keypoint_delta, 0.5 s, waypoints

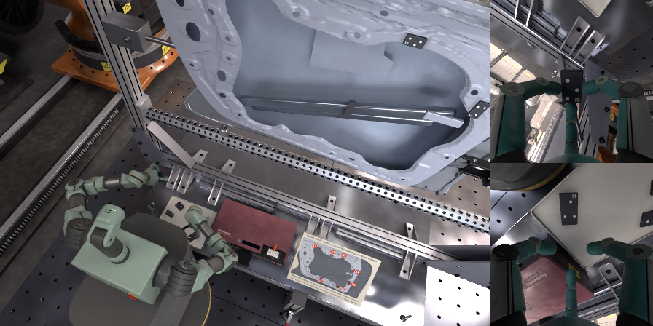R -199 1704 624, 0 100 9, -5 -9 99, 50, tips 0 -33 134, 28 16 134, -29 17 134. L -414 1503 847, 26 80 55, -66 56 -50, 33, tips 0 26 133, 21 -12 133, -20 -11 132. Base. Camera 2155, 3 85 53, 100 -4 0

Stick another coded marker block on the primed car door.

R470547496501495474497508483t500500500i500500500m499500500 L459429490519462549495468527t500496498i495504497m502501499 B500500500
